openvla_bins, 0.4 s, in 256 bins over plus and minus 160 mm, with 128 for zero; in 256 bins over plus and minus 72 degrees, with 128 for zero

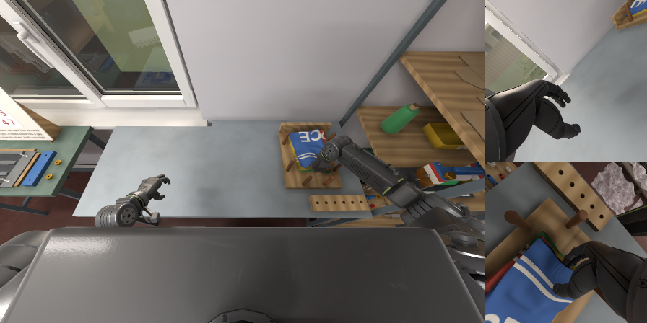R 345 -4 761, -1 -26 96, 0 96 26, 34, tips 13 16 105, 20 62 105, 5 63 105, -8 34 55, -18 33 50. L -300 106 623, 3 28 96, -14 95 -28, 40, tips 12 -13 104, 20 -66 105, 5 -66 105, -8 -34 55, -18 -33 50. Base. Head 0 62. Camera 761, 0 -47 -88

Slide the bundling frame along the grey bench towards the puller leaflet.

120 119 78 132 128 128 109 128 128 128 128 128 128 128 128 128 128 128 128 128 128 128 128 128 128 128 128 128 128 128 128 128 128 128 128 128 128 128 128 128 128 128 128 128 128 128 128 128 128
